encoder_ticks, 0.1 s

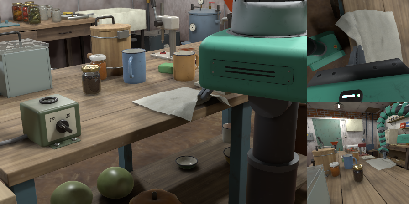R joints 63 21 14 32 62 6 -49, 302 -220 38, 44 42 -79, 90 -26 36, 2. Torso joints 494. Camera -263 912 432, 53 -79 -31, -84 -55 -3
2760,2290,2202,2416,2755,2121,1488,2,494

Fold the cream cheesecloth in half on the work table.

2729,2284,2101,2401,2754,2148,1730,0,498
